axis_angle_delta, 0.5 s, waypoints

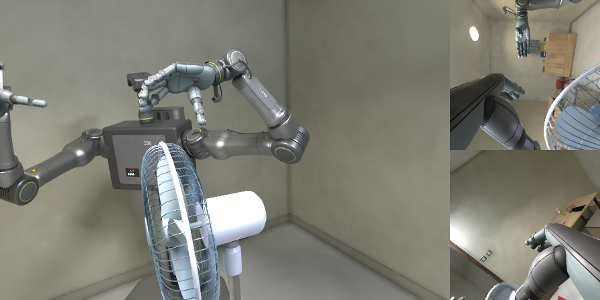R 706 50 1405, 6 98 -17, 100 -5 4, 114, tips 18 -13 147, 25 124 148, 5 125 149, -15 125 145, -33 123 122. L 614 411 1364, 83 9 -56, -31 89 -32, 114, tips 18 13 147, 25 -124 148, 5 -125 149, -15 -125 145, -33 -123 122. Camera 1268 730 1460, -92 -28 -26, -27 96 -7

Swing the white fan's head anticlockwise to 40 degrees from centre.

right position: -0.1 0.0 0.0; rotation: 0.44 -0.71 0.56 0.1
left position: 2.4 0.7 -4.0; rotation: -0.41 0.91 -0.07 36.0; thumb: 0.0 0.0 0.0; middle: 0.0 0.0 0.0
